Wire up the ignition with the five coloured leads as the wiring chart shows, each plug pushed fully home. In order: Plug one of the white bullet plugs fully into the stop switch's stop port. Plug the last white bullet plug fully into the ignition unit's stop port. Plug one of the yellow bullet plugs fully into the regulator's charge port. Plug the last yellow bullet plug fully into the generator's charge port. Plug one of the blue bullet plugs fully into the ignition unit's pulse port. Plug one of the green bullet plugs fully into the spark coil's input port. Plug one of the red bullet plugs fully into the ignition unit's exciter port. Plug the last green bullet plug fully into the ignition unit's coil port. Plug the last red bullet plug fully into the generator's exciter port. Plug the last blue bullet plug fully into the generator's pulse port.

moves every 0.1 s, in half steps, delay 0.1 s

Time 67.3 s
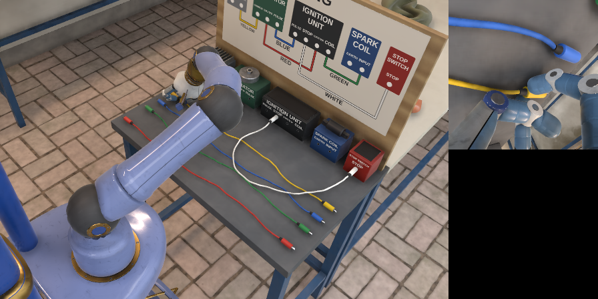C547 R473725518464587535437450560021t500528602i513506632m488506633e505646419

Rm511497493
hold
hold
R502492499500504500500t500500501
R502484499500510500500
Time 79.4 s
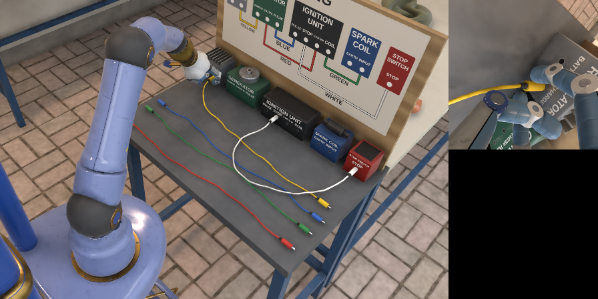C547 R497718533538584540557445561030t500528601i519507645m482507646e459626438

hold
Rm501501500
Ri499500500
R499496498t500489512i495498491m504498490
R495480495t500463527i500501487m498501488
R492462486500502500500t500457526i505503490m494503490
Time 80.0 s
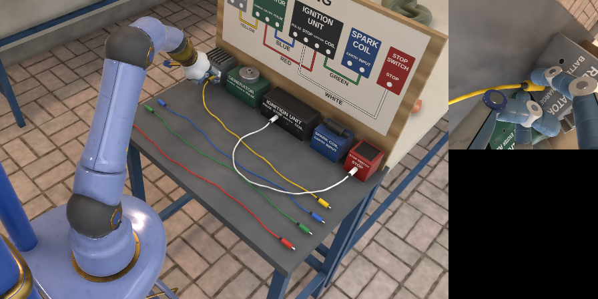C547 R497717533538584540557445561024t500526606i515508644m485508644e459626438

R504456466500512500500i506503494m495503494
R519462447499524502500t500481507
R538478432499532502500t500491503i501501499
R554492420498534501500t500495500
R558500415498534501500t500499499
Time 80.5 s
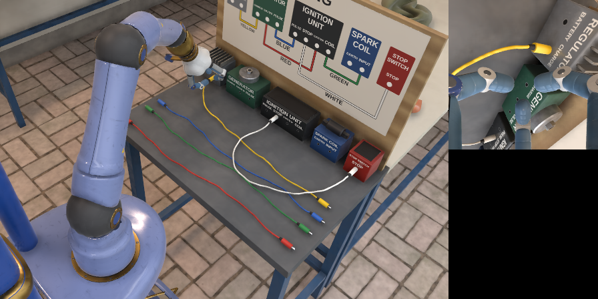C547 R500709522543584534566446552026t500479634i519511632m482510633e457620430

R560502414499536502500
R561502416499536502500
R561502416498536501500
R560502414498534501500
R560502414498534501500
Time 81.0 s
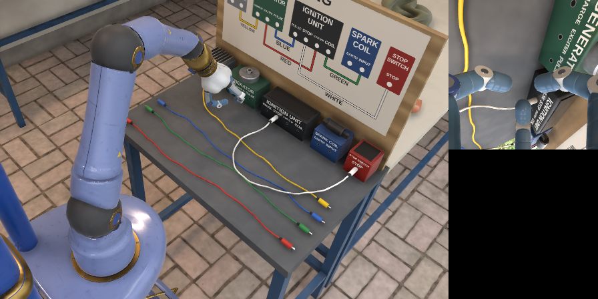C547 R517709500550585518580447528027t500478633i519511632m481510632e457616423

R559502417499534502500e516496481
R561502416499536502500
R561500416498536501500
R559500417500534500500
R561502416500534500500
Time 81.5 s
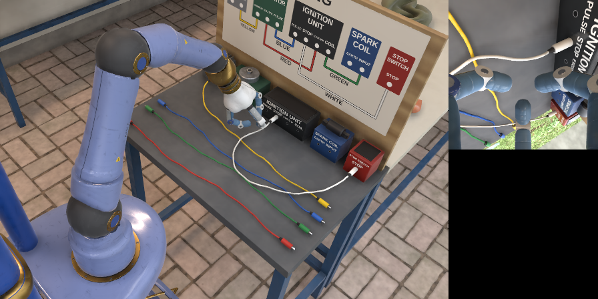C547 R536709474552586499586448499027t500478633i519511632m481510632e461615418

R563502416498536501500
R561502416498536501500
R563500416500534500500
R563500416500534500500
R563502416501534502500
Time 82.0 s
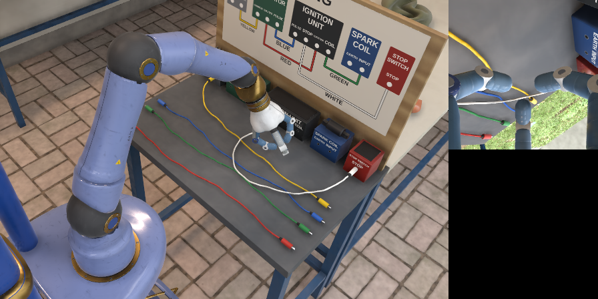C547 R553710451548586483581449472027t500478633i519511632m481510632e468617417

R561502416501534502500
R561502416500534500500
R558506421500534500500
R554512428500530500500
R537524451499524498500
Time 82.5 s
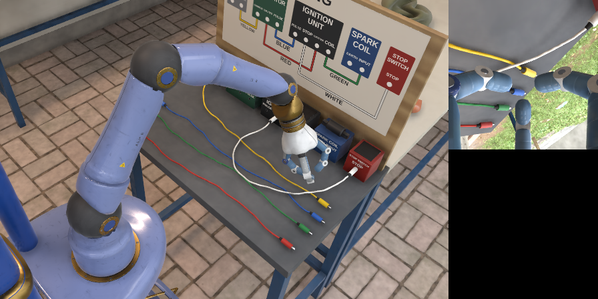C547 R568711431540587471570450449027t500478633i519511632m481510632e477621417

R520530472499518498500
R508520490
R501506498500502500500
hold
hold
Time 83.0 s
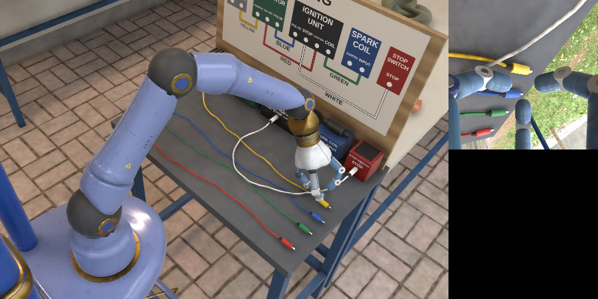C547 R573716424536587465563450440027t500478633i519511632m481510632e483625419

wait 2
Rt500509506
Rt500512503
Rt500518493
Rt500520489
Rt500519487
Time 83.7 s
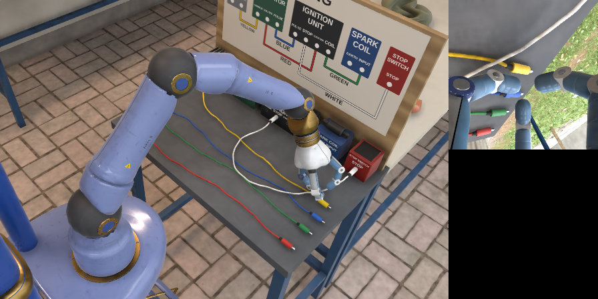C547 R573716424536587465563450440016t500495631i519511632m481510632e483625419

Rt500518485
Rt500516484
Rt500514483
Rt500512485
hold
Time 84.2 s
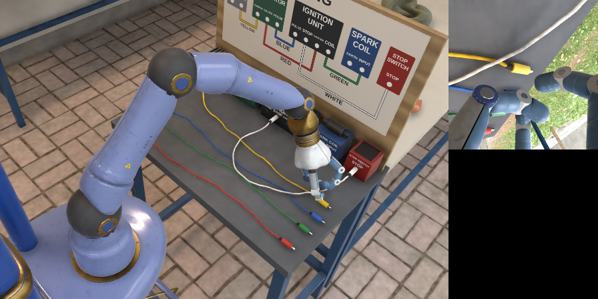C547 R573716424536587465563450440027t500522607i519511632m481510632e483625419

hold
R500516500t500502499
R500532500499502498500t500501501
R501538502t500501502
R501538502
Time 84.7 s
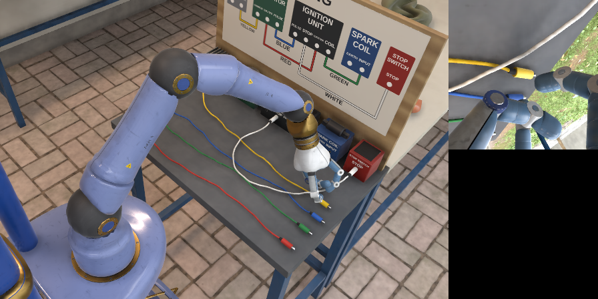C547 R573720424536586465562450440032t500528601i519511632m481510632e484627421

R500530500e513510503
R500520500
R500510500
hold
hold
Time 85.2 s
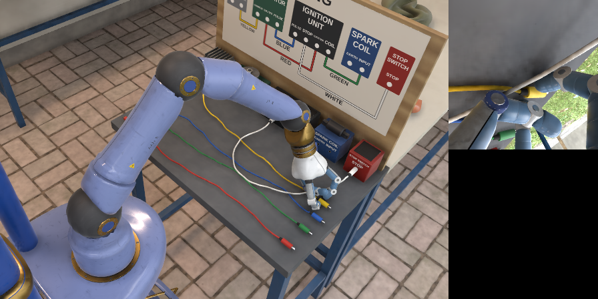C547 R573726424536586465562450440032t500529603i519511632m481510632e486628422

hold
Ri493496502m507496502
Ri491495499m509495499
Ri490494497m510495497
Ri490494495m511494494
Ri489494493m511494492
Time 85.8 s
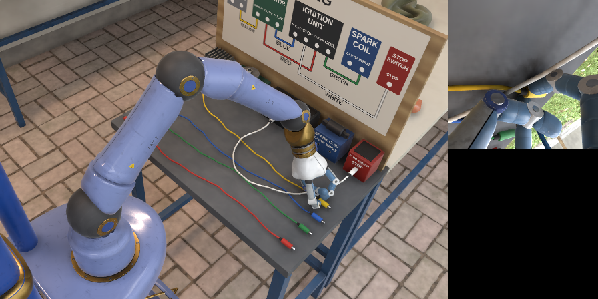C547 R573726424536586465562450440023t500529603i513507633m487507633e486628422

Rt500500499
hold
Rm511497493
hold
Rm511498493
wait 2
R498486499
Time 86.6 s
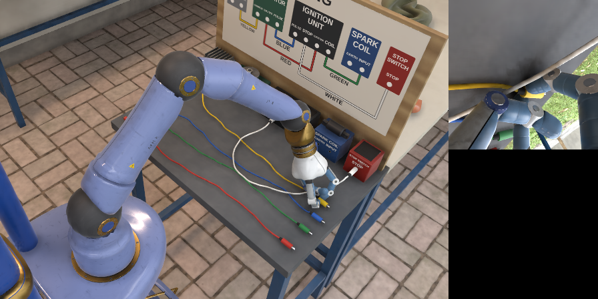C547 R573726424536586465562450440021t500529602i512505633m487504632e486628422

R490468494
R467452486
R444448477
R425450474
R416454470501502502500
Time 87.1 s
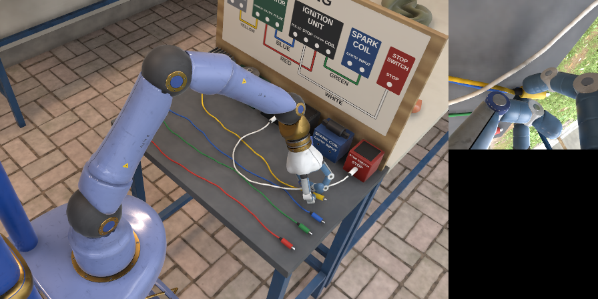C547 R567717421537586465562450440019t500529602i511502632m488504632e478621417

R410454472
R408454472
R408456479
R407456485
R407458493
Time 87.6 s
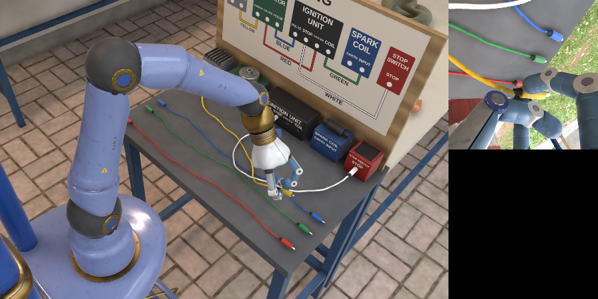C547 R541704414537586466562450440019t500529602i511502632m488504631e454608397

R408460503499500502500
R417470524499492502500
R432482542499484502500
R445492560499476502500
R453500574501468502500
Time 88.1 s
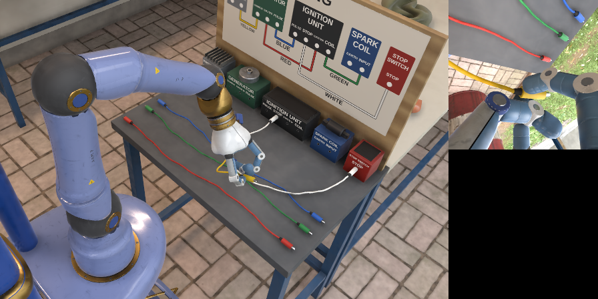C547 R519696419540586469567449446019t500529602i511502632m488504631e444607385

R463506580501464502500
R472510582501462502500
R475512585501462502500
R477514585500462500500
R478516584500462500500
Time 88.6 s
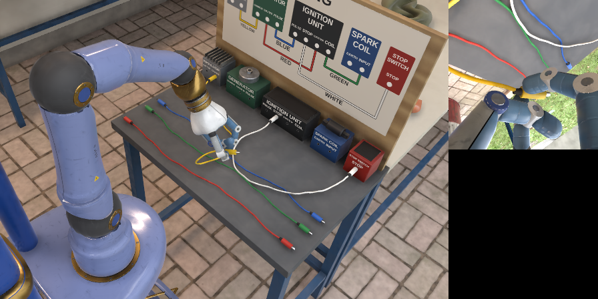C547 R511697438547586481580450468019t500529602i511502632m488504631e444607388

R480518582502464501500
R480518584502462501500
R482518583502462499500
R483520585502462499500
R484522583502462501500
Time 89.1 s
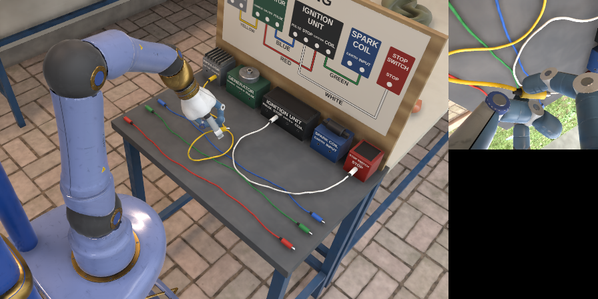C547 R505702461550586498586450498019t500529602i511501632m488504631e446607397

R484522583502462501500
R484522583502462499500
R487522584502462499500
R487524584500462500500
R489524584500462500500
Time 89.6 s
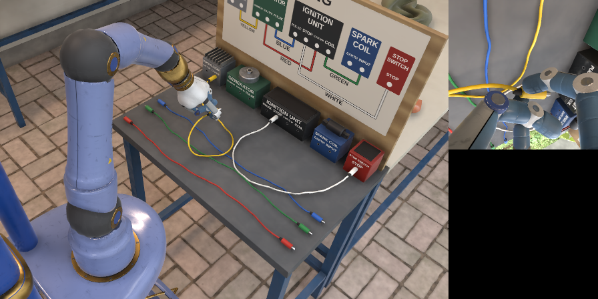C547 R500708484548587515582450527019t500529602i511501632m488504631e449610409

R489524584502462499500
R494526582502462501500
R502528580502462499500
R517528574502464499500
R525528564502470499500
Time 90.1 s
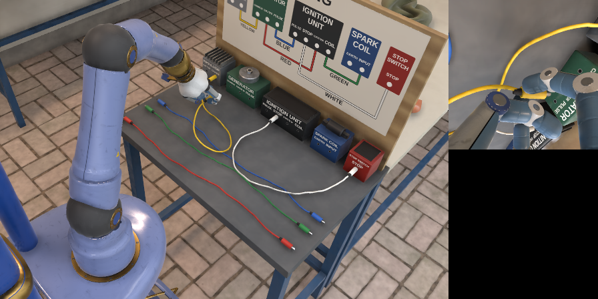C547 R497715507539587530568451554019t500529602i511501632m488504631e455616422

R529524548502482499500
R527518532
R519508516
R507502504
hold
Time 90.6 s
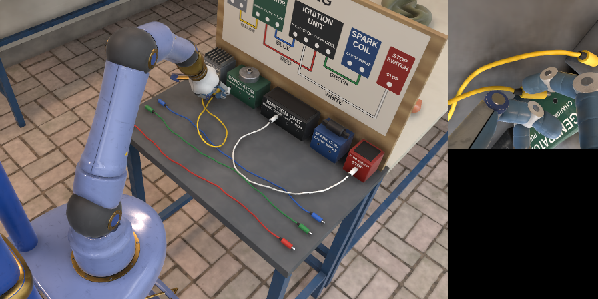C547 R503721519535587536560450563019t500529602i511501632m488504631e462622431

hold
hold
hold
hold
hold
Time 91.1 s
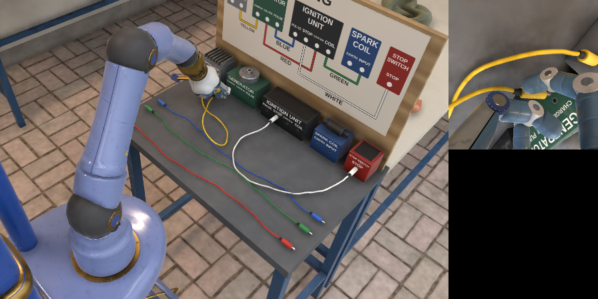C547 R503721519535587536560450563019t500529602i511501632m488504631e462622430

hold
hold
hold
hold
hold
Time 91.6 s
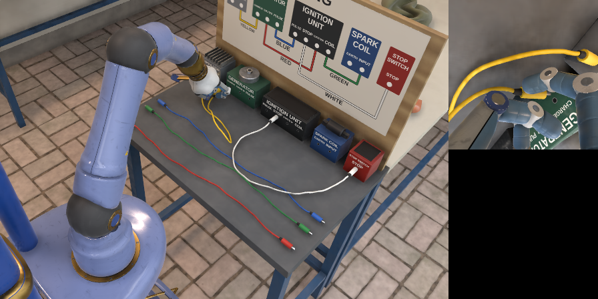C547 R503721519535587536560450563019t500529602i511501632m488504631e462622430

hold
hold
hold
hold
hold
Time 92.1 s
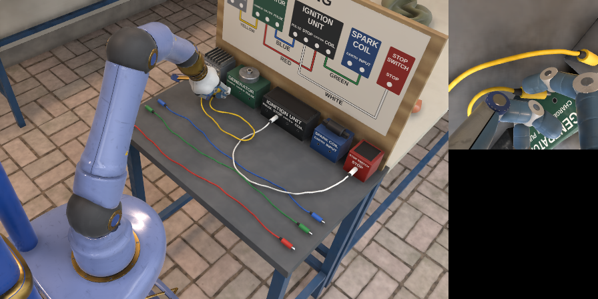C547 R503721519535587536560450563019t500529602i511501632m488504631e462622430

hold
hold
R502500499501502502500
R509500502501508502500
R517500504500516500500
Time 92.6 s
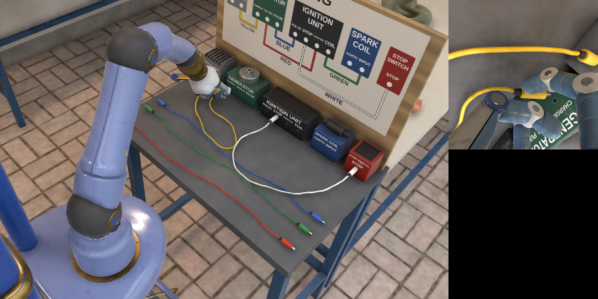C547 R503721519534587536561450562019t500529602i511501632m488504631e462622431

R520500505500518500500
R520502507498514501500
R519500510500508500500
R515500509500504500500
R510500508
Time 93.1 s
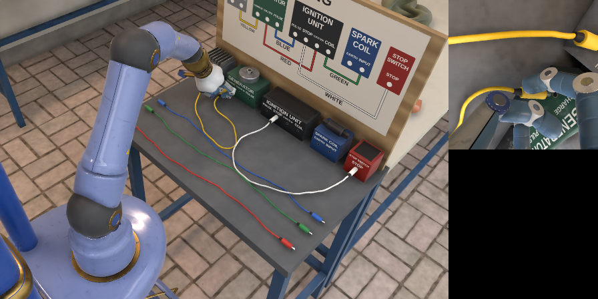C547 R508721520538587531568451555019t500529602i511501632m488504631e463624434

R508500506
R505498505
R503498503
R501496504503500497500
R499492504505500495500
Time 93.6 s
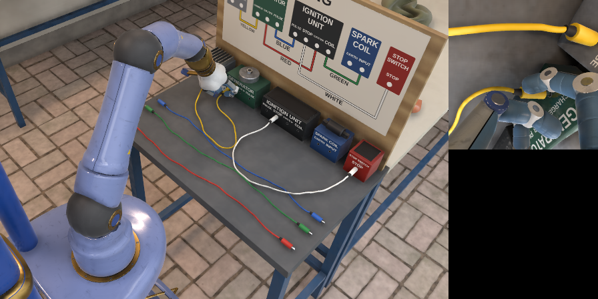C547 R510721522538587531568451554019t500529602i511501632m488504631e464626435

R499490502506500492500
R499492504507500494500
hold
R501496502
R502498499499500498500
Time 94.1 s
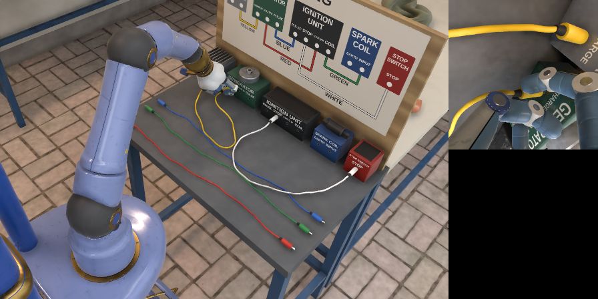C547 R510720523542584535566446552019t500529602i511500631m488502631e461625435

hold
hold
R502500501
R505500505
R508500506
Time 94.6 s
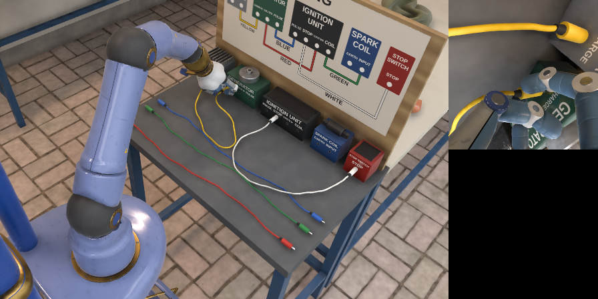C547 R510720523542584534566445552019t500529602i511500631m488502631e461625435

R508500506
hold
hold
R500498500
R499500498
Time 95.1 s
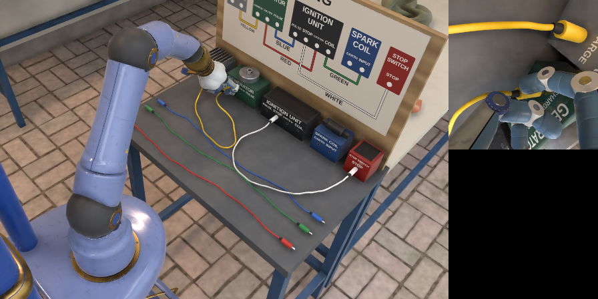C547 R511720523542584534566445552019t500529602i511499630m488501630e461625436

R499500498
hold
hold
Rt500500501i511507506m490506504
Ri511512508m488511508
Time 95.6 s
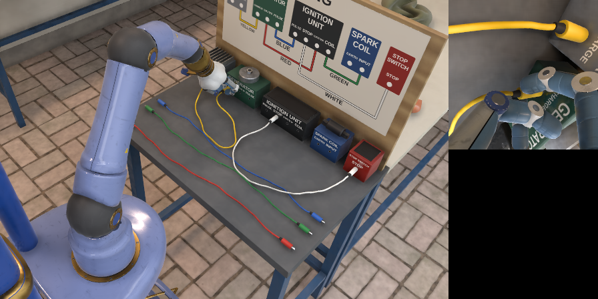C547 R511720523542584534566445552019t500529602i511499631m488502631e461625436

Rt500499498i510515508m489513507
Ri500505504m501503504
Ri494497502m507497502
Ri493495502m507495502
Ri494496502m507495502
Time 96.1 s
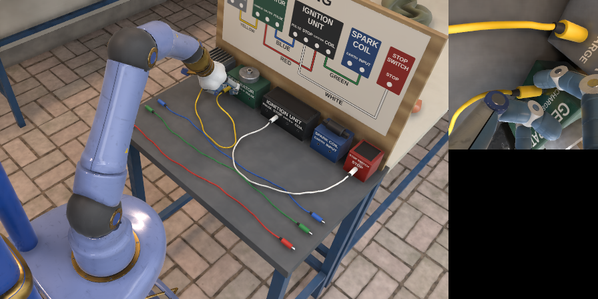C547 R511720523542584534566445552029t500528600i517509640m482510639e461625436

Rt500500501i497499503m504497502
Ri500500503m502499503
Rt500501502i502501504m499501504
Ri503502504
Ri502501502m497502503
R497498497t500499498
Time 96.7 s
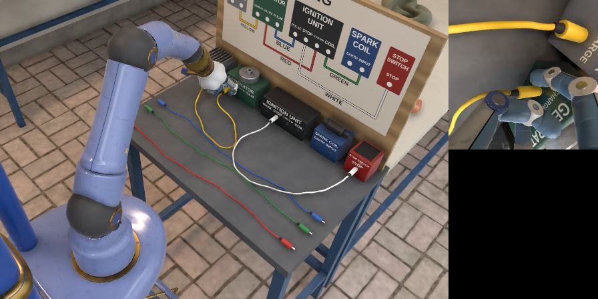C547 R511720523542584534566445552026t500528602i516509646m485508645e461625436

R491498488500492500500
R485496481500484500500
R484492477500482500500
R485492481500484500500
R493494487500490500500t500501501
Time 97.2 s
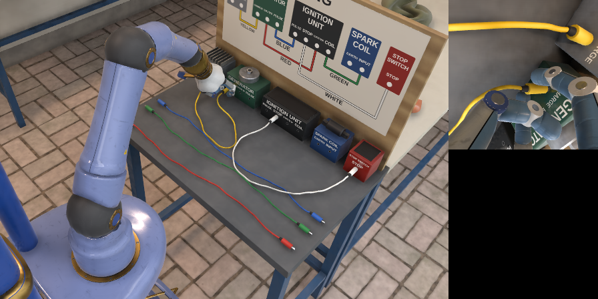C547 R508719519539584539560445558028t500527600i517509646m483510646e461621430

hold
Rt500501502
hold
Rt500500501i493496501m508496501
Ri491495499m509495499
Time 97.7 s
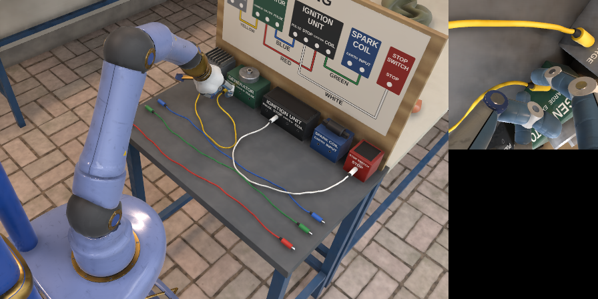C547 R507718518538584540558445560027t500529602i515509647m484509647e461621429

Ri490495498m510494498
Ri492496497m508495497
Ri489494496m510494496
R498500499i487494494m513493493
Rt500500499i485494492m515493491
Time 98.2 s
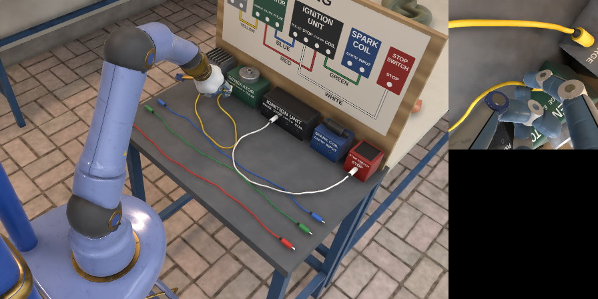C547 R507718519538583540558445560016t500528603i509504647m491504647e461621429

Rt500500498i483494490m516494490
R499500498i483495490m517495490
Ri482496490
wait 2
R503498503
R507498511
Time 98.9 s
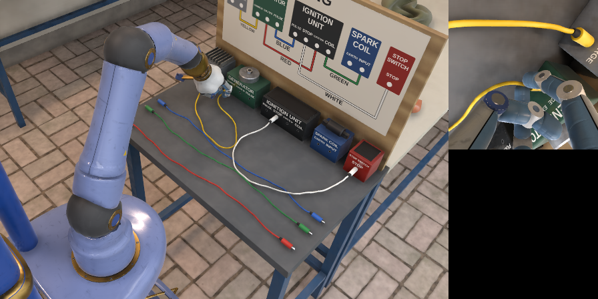C547 R507718519538583540558445560015t500528601i508503647m492503647e461621429

R509498512
R511498512
R511498512
R514498513t500499499i493508498m509508498
R514500513i492511498m511509498
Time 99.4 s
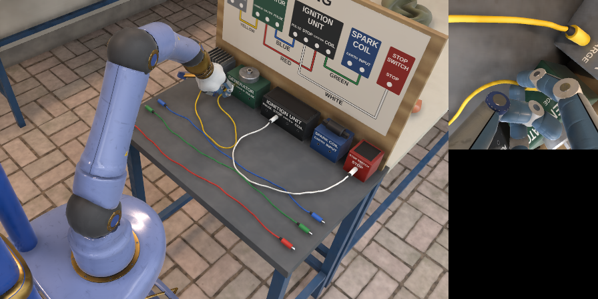C547 R509718520538584540558445560015t500528601i508496644m491496644e463622430

R513500511i493511498m512508497
R511498512t500500501i493511499m513508497
R509498510i492511501m513507498
R505500505t500501502i491510502
R502500501
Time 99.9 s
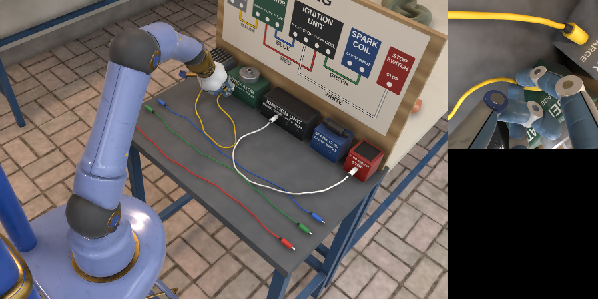C547 R509718521537584539558446560016t500528600i509495643m492495643e463622431

R502500501
hold
hold
hold
Rt500499499i507504500m493504500
hold
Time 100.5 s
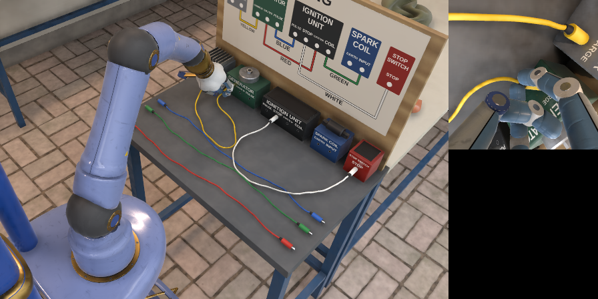C547 R509718521537584540558445560016t500528601i510497645m491497645e463622430

Ri507505500m493505500
Rt500500501i506506500m494506500
R500500500i506506500m492507501
Ri502506501m496506502
Ri499505502m500505502
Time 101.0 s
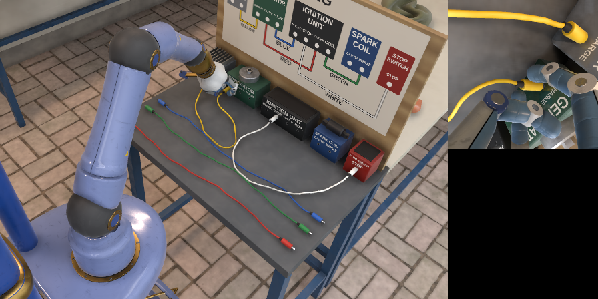C547 R509718521538584540558445560029t500528602i519504645m481505645e463622431

Rt500500498i498504502m502503501
Ri498502501m502502500
hold
Ri499501500
hold
R499500498t500500501
R494500493
R489500490t500500502
